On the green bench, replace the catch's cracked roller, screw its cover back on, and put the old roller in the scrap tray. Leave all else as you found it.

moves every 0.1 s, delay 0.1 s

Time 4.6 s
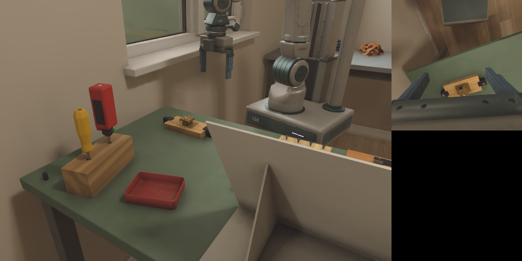C527 R518570490500600500568500427110e592480529

hold
R500498500
R500495500e500495500
R500489500e500489500
R500484500e499483500
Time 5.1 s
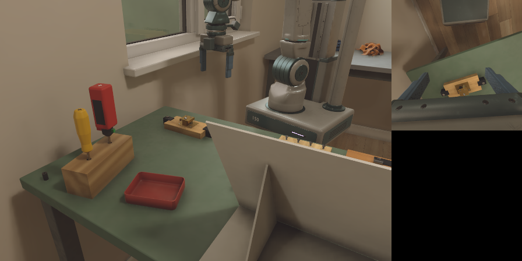C527 R518568490500600500568500427110e592480529

R500480500e500480500
R500475500e501479500
R500474500e502479501
R500477500e501479500
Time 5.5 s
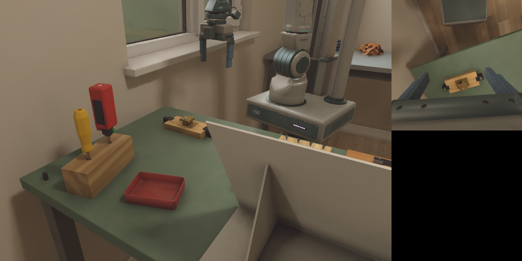C527 R518557490500600500568500427110e593470529

R500479500e500479500
R500480500e499479500
R500479500e500479500
R500480500e500479500
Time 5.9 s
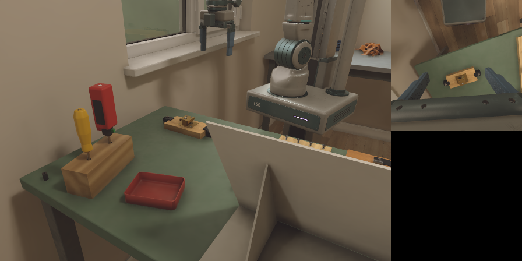C527 R518548490500600500568500427110e593461529

R500479500e500479500
R500480500e500479500
R500479501e500479500
R500480500e500479500
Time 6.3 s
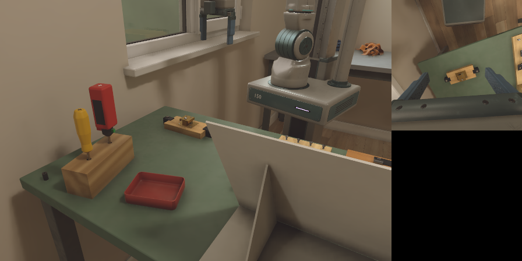C527 R518539490500600500568500427110e593452529

R500479500e500479500
R500479500e500479500
R500479500e500479500
R500480500e499479500
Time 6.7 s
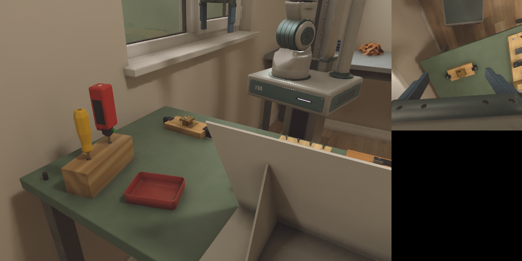C527 R519530490500600500568500427110e593443529

R500479500e500479500
R500479500e500479500
R500479500e500479500
R500480500e500479500
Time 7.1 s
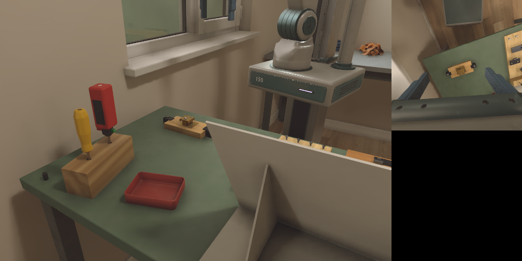C527 R519523490500600500568500427110e593436529

R500482500e499479499
R500487500e498481499
R500493500e498488499
hold
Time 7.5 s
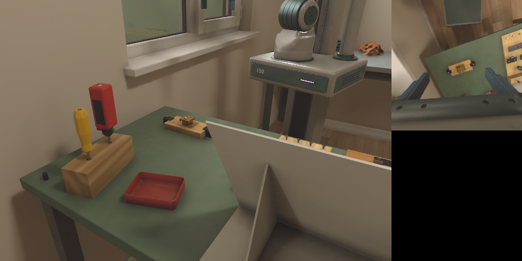C527 R519516490500600500568500427110e592428529

hold
hold
hold
hold
B503500502
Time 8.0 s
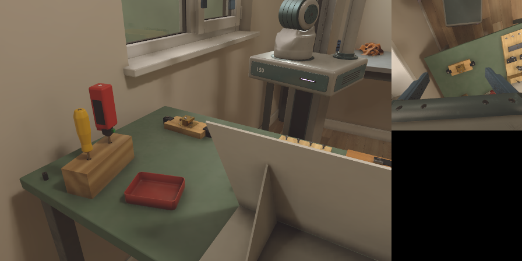C527 R519516490500600500568500427110e592427529

B513500508
B528500517
B543501527
B554502533
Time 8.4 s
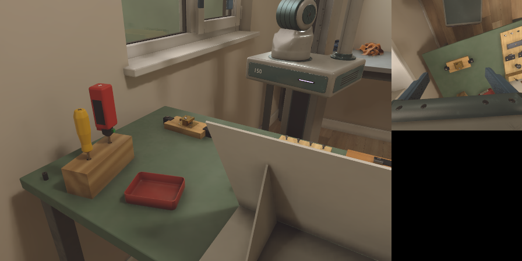C527 R515516483500600500570500429110e588427525

B559502536
B558502534
B552502531
B541501525
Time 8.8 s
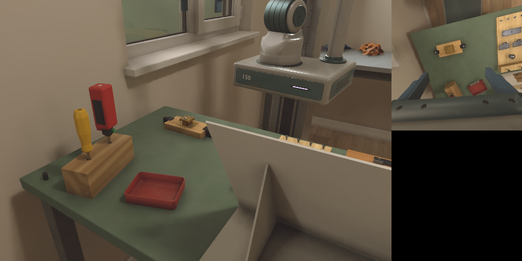C527 R503516453500600500578500438110e571427502

B527501515
B512500506
hold
hold
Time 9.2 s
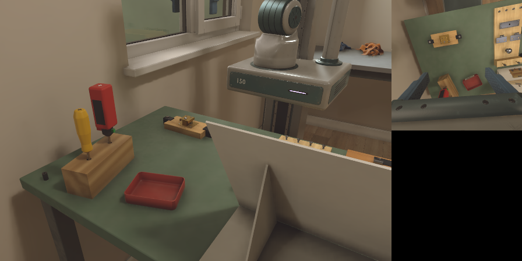C527 R501516445500600500580500440110e566427495

hold
hold
hold
hold
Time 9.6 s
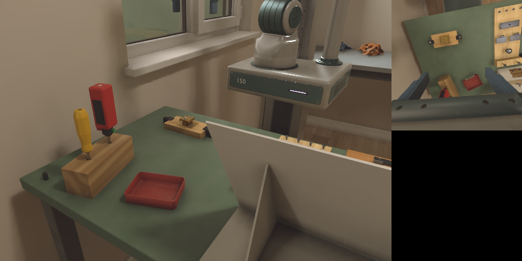C527 R501516445500600500580500440110e567427496

R496502499500502500470
R491505498500505499500
R483508496501509498500
R477512493501513497500
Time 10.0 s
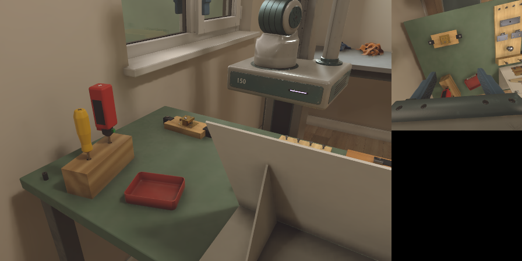C527 R497518444501600500575499434080e563427493

R471515491501516497500
R468517491501518497500
R467517492501519497500
R467517491501519496500
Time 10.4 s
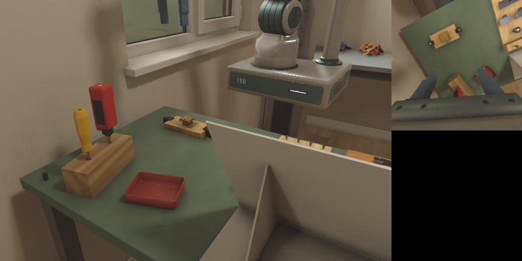C527 R486524441506600501559497419080e552429486

R468517491501518496500
R468517491501518497500
R467517491501519497500
R467517490501519497500
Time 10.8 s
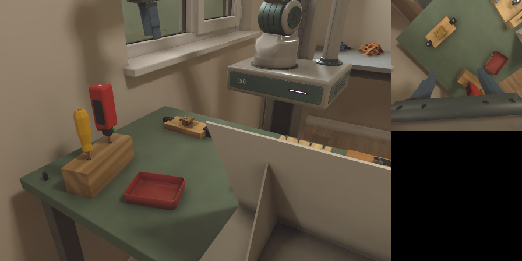C527 R471532436513599500532496405080e534438474

R467517491501518497500
R467517491501518497500
R468516491501519497500
R467517490501519497500
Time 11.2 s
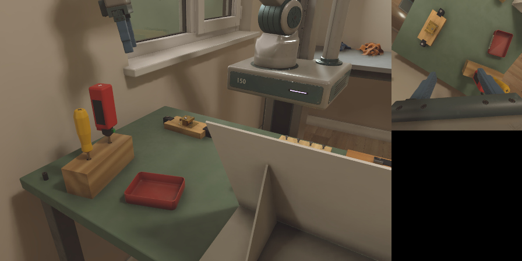C527 R458538433517599499508497400080e524445469

R467517490500518497500
R468517490500518497500
R470516491501517497500
R473514492501515497500
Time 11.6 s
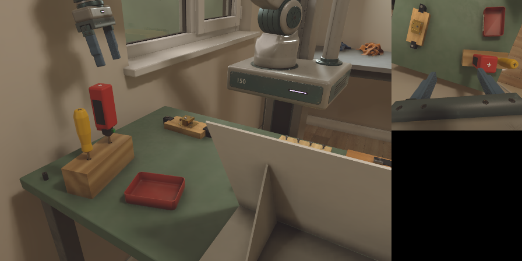C527 R445545429521598495481499402080e511457463

R480510494500511498500
R488506497500507499500
R495502498
hold
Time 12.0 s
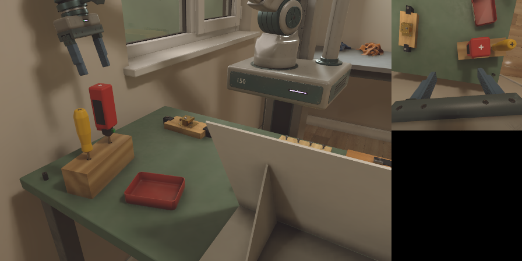C527 R437549427523597492467500406080e503467461

hold
hold
R500507500
R500515499
R499528498
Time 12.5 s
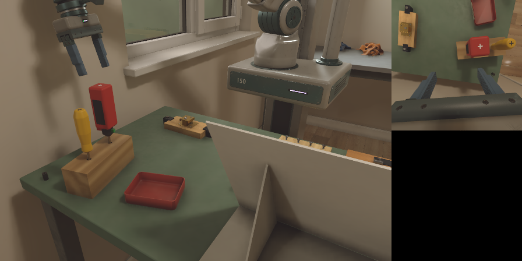C527 R437550426523597492467500406080e503468461

R498538497
R499545497
R498546496500499500500
R499546496
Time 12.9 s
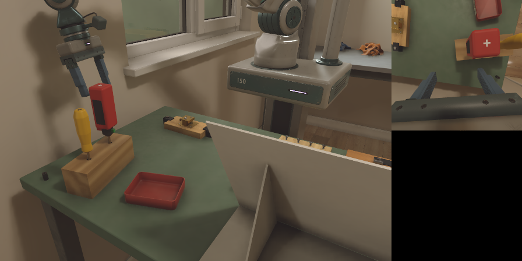C527 R436565425523597492467500406080e499474459

R499543497
R503533497
R507521496
R510510495
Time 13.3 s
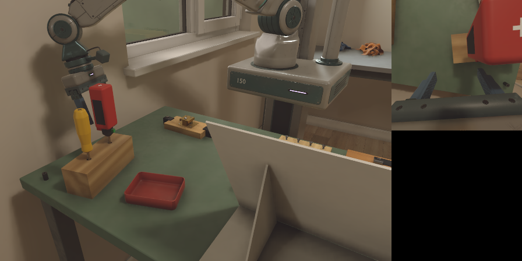C527 R437583424523597493468500405080e495483456

R510503496
R508500497
R508500498500499500500
R506500498500499500500
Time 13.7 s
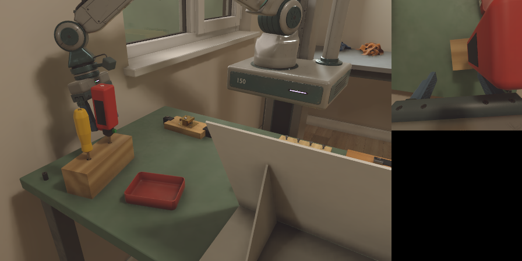C527 R441585422523597492468500405080e497481455

R501499500
R494499503
R487496505500500501500
R481484505501500505500
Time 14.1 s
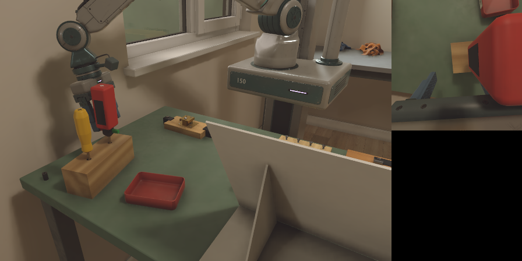C527 R441585422523597493468500405080e497482455

R479471503503500509482
R485468489504500512500
R493476475504500513500
R498486473503500511500
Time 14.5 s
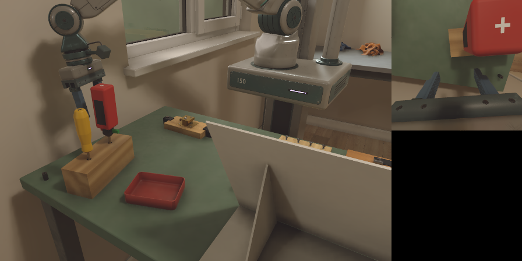C527 R433574421509599496468500405062e502477452

R500493481503500507500
R499497491
R500500496500500501500
R500500500
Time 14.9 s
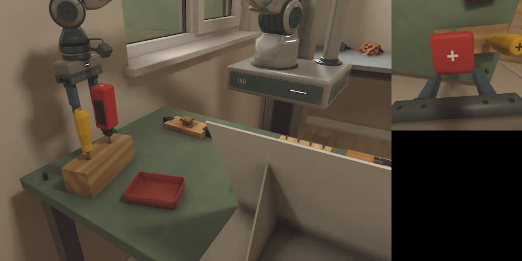C527 R433571414501600500468500405062e505476448

R500500501
hold
R500500500
R503500499
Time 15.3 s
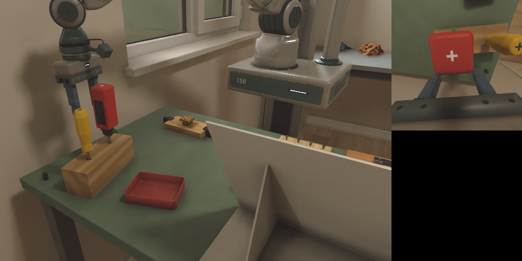C527 R433572414500600499468499405062e505476448

R508500497
R513501496500500501500
R517502494501501501500
R519502494501501501500
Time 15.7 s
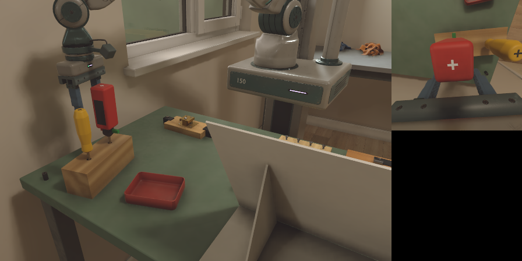C527 R436572412500600499468499405062e508473447

R519502494
R517502495500500501500
R514501495
R510501497
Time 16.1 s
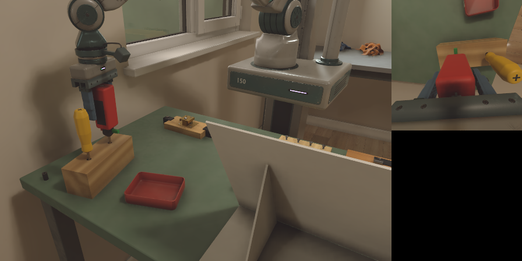C527 R444573410498600500468499405062e513469445

hold
R501500500
hold
R500500499500500500460
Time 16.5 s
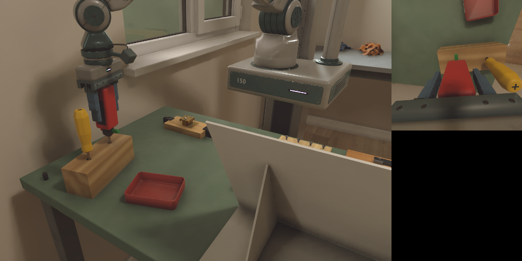C527 R446573409498600500467499405062e514469445

R500500500500500500460
R500500500500500500460
R500500500500500500490
R500500500501500500490
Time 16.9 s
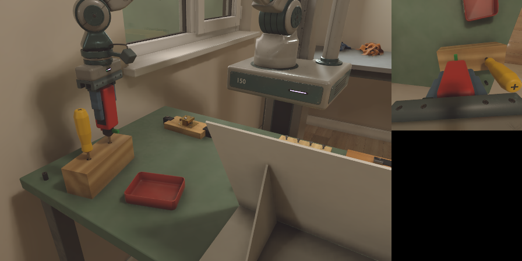C527 R446573409498600500467499405042e514469445

R500500500501500500490
hold
hold
hold
hold
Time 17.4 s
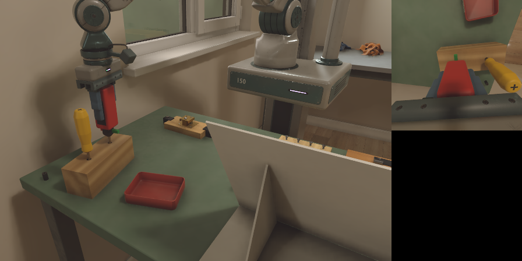C527 R446573409498600500467500405042e514469444

hold
R500500501
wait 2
R500493501
R500485501
R500471501
R501460501
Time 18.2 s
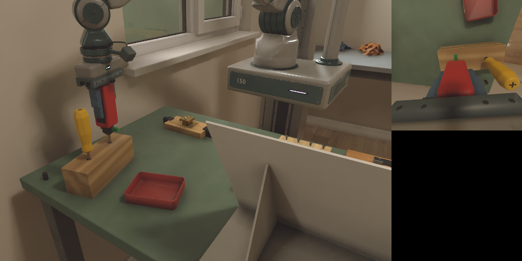C527 R446569409498600501467500405042e515466446

R501452500
R503453503500501500500
R513467514
R526484527
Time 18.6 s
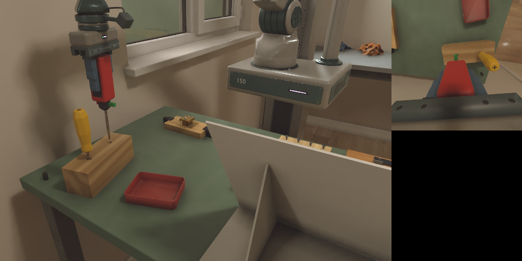C527 R446553410498600501467500406042e519460449

R535497536500500499500
R538503540
R538507541
R538507541500500499500
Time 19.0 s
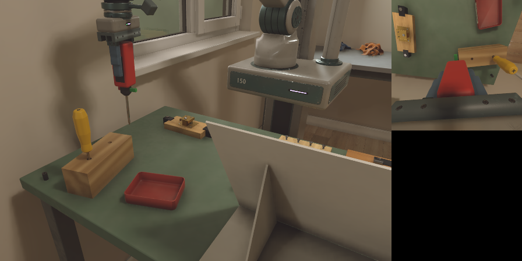C527 R461550426498600500467500406042e531445460

R538506541
R538506541
R538507541
R538507541
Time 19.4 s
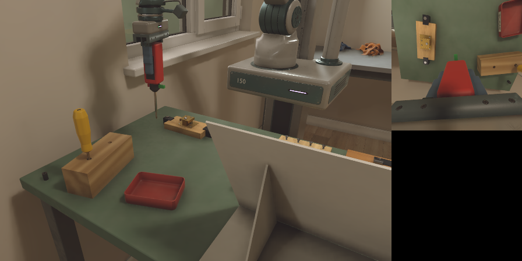C527 R477554443499600500467500406042e540436470

R535506538500500499500
R531505534
R523504524
R514502515
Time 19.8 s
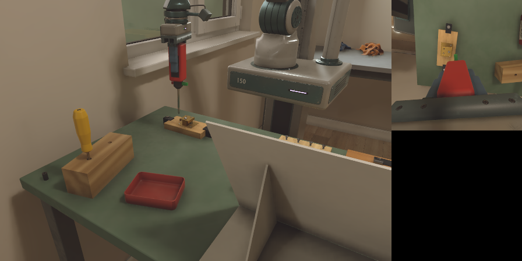C527 R491557459499600500467499406042e547432479

R506500507
hold
hold
hold
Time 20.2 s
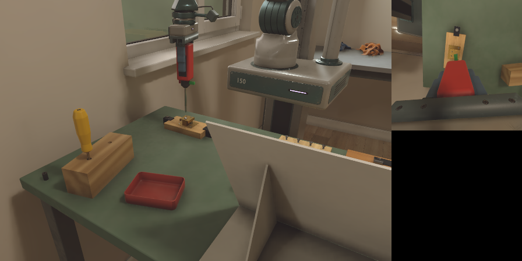C527 R493557461500600500467500406042e548431480

hold
R500500500
R500505500
R499511501
R499511501
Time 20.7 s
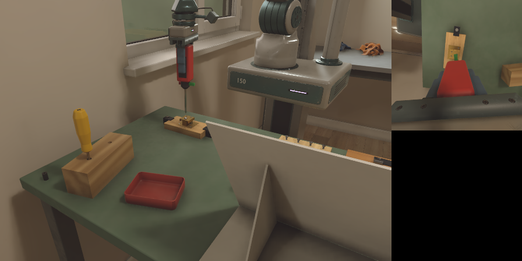C527 R493559461499600500467500406042e547432480

R499508500
R500506500
R500506500
R500506500
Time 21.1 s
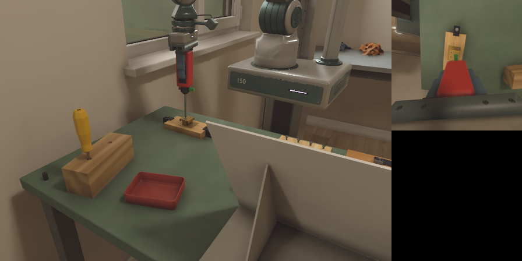C527 R493562461500600500467500406042e544433477

R500507500
R500506500
hold
hold
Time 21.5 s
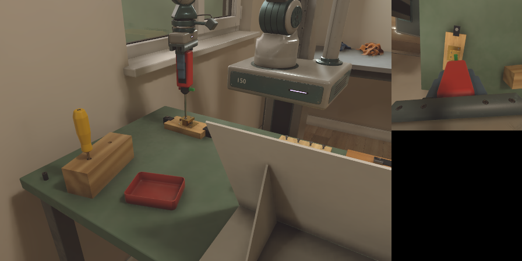C527 R493562461500600500467500406042e544433477

hold
hold
hold
hold
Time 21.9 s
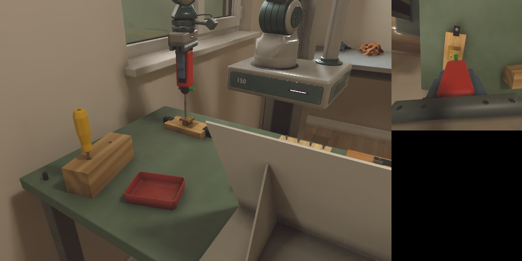C527 R493562461500600500467500406042e544433477

hold
hold
hold
R500507500
